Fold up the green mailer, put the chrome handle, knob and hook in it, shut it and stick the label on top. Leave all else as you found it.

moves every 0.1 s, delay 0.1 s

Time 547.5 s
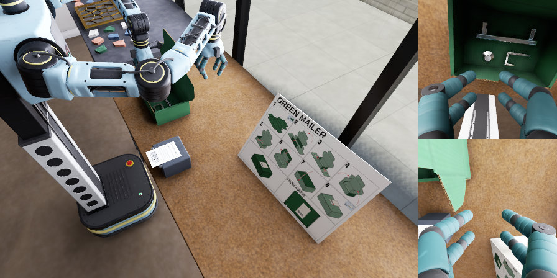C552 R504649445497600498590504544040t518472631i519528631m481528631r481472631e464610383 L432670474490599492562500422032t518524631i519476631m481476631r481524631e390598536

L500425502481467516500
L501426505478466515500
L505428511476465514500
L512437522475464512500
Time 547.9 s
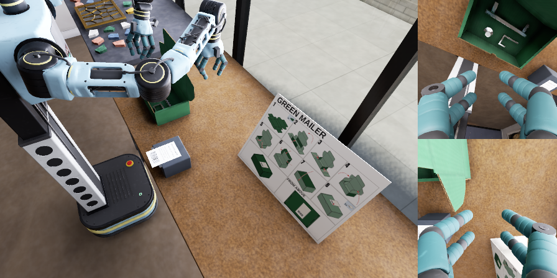C552 R504649445497600499590504544040t518472631i519528631m481528631r481472631e464610383 L433645474481592467587500450032t518524631i519476631m481476631r481524631e383593541

L523454537474464509500
L532472550473464506500
L538488559473465503500
L540497562474466500500e478519511
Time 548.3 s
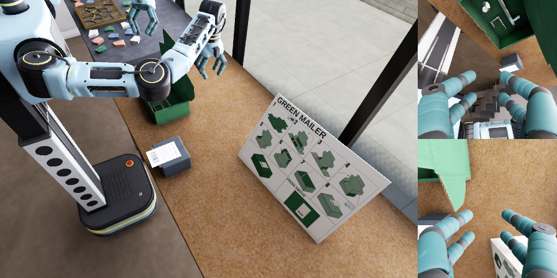C552 R503649445497600499590504544040t518472631i519528631m481528631r481472631e464610383 L439627484491576436599502489032t518524631i519476631m481476631r481524631e373594547

L540501563477468498500
L540502562479470496500
L540504562482473495500
L537513556485478495500
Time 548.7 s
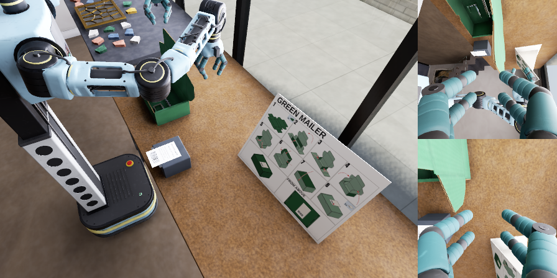C552 R503649445497600498590504544040t518472631i519528631m481528631r481472631e464610383 L454626504519555419597504525032t518524631i519476631m481476631r481524631e366601550

L531530545491485496500
L521537529
L511529515
hold
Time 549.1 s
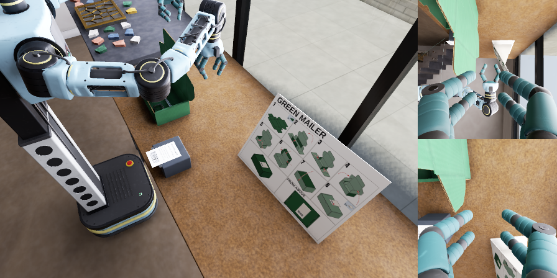C552 R504649445497600498590504544040t518472631i519528631m481528631r481472631e464610383 L465633521537542417590504543032t518524631i519476631m481476631r481524631e370607549

hold
hold
hold
hold
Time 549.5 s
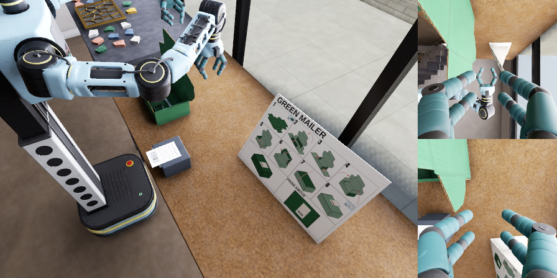C552 R503649445497600498590504544040t518472631i519528631m481528631r481472631e464610383 L466637522538542418590504544032t518524631i519476631m481476631r481524631e371609548

B492498502
B477494506
B463490509
B458488510
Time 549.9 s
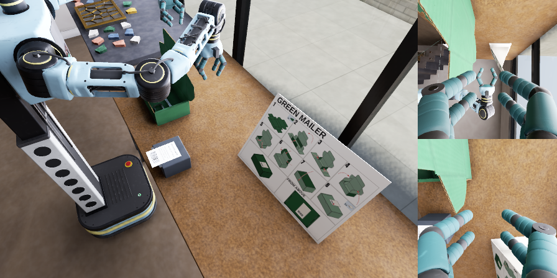C552 R502650445496600498590504544040t518472631i519528631m481528631r481472631e461610381 L464638522539542418589505545032t518524631i519476631m481476631r481524631e366609546

B462489509
B475493506
hold
hold
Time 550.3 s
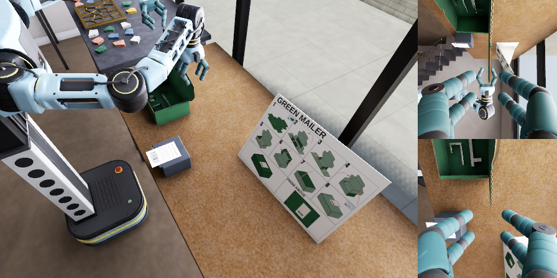C552 R486648435498600499588503547040t518472631i519528631m481528631r481472631e450610374 L447635511541543420588503547032t518524631i519476631m481476631r481524631e352609535

hold
hold
hold
hold
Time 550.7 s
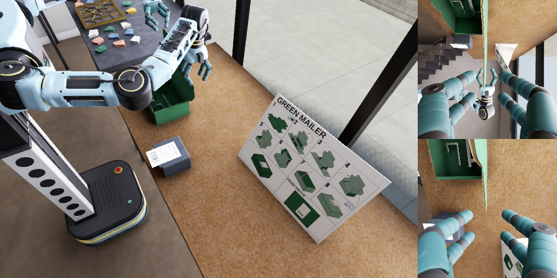C552 R489650438496600498588504547040t518472631i519528631m481528631r481472631e451610374 L450638514541542419588504547032t518524631i519476631m481476631r481524631e352609535

hold
hold
hold
hold
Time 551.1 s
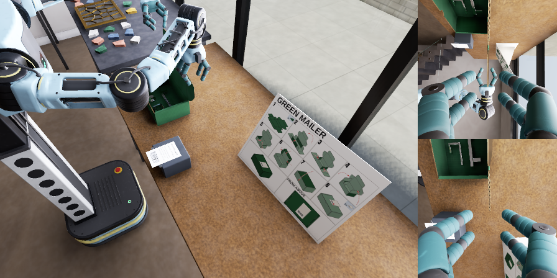C552 R488649437497600498588504547040t518472631i519528631m481528631r481472631e450610374 L449637513541542419588504547032t518524631i519476631m481476631r481524631e352609535

hold
L501502490
L506507483
L510511477
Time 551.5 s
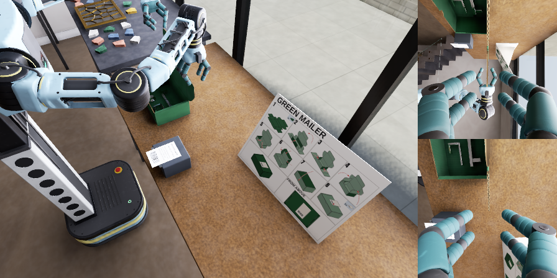C552 R488649437497600498588503547040t518472631i519528631m481528631r481472631e451610373 L449637512541542419588504547032t518524631i519476631m481476631r481524631e352609535

L511511476
L510510474
L508510476500500499500
L505507483
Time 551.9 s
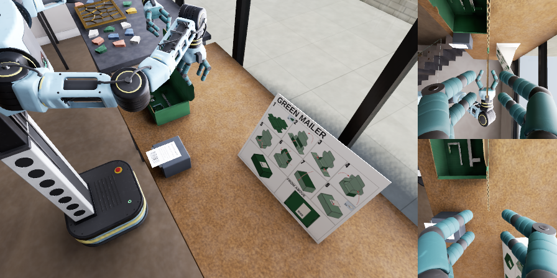C552 R488649437497600498588504547040t518472631i519528631m481528631r481472631e451610374 L453641504541542419588504547032t518524631i519476631m481476631r481524631e355611534

hold
L500500497
hold
L499499499
hold
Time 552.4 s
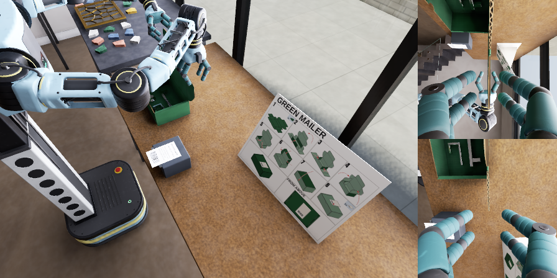C552 R488649437497600498588504547040t518472631i519528631m481528631r481472631e451610373 L454643500541542419588503547032t518524631i519476631m481476631r481524631e356612533

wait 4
Lt500495500i500505500m500504500r500495500
hold
Lt500495500i500505500m500504500r500495500
Lt500495500i500505500m500504500r500495500
Lt500495500i500505500m500504500r500495500
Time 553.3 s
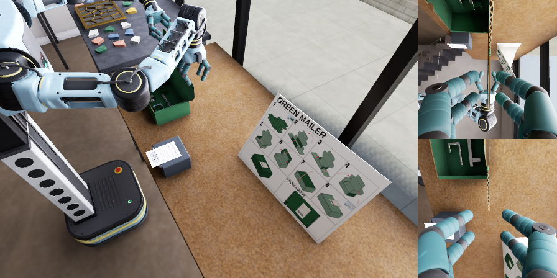C552 R488649437497600498588504547040t518472631i519528631m481528631r481472631e451610373 L454643500541542419588503547022t518519631i519481631m481480631r481520631e356612533

Lt500495500i500505500m500504500r500495500
Lt500495500i500505500m500504500r500495500
Lt500495500i500505500m500504500r500495500
Lt500495500i500505500m500504500r500495500
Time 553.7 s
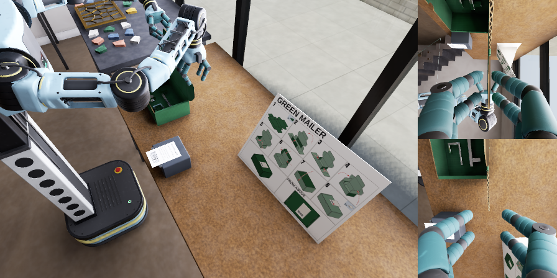C552 R488649437497600498588504547040t518472631i519528631m481528631r481472631e451610373 L454643500541542419588503547010t518513631i519487631m481484631r481514631e356612533

Lt500495500i500505500m500504500r500495500
Lt500495500i500505500m500504500r500495500
Lt500495500i500505500m500504500r500495500
Lt500501500i500500499m500504500r500495500
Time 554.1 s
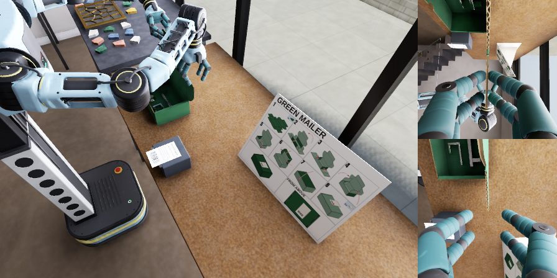C552 R488649437497600498588504547040t518472631i519528631m481528631r481472631e451610373 L454643500541542419588503547000t518508631i519491631m481489631r481508631e356612533

L499499498t500501499i500500499m500504500
L499499498t500494498i500508497m500505498r500494498
Lt500485494i500521490m500517491r500482490
Lt500478488i500531481m500528482r500471480
Lt500477486i500534477m500531479r500468477
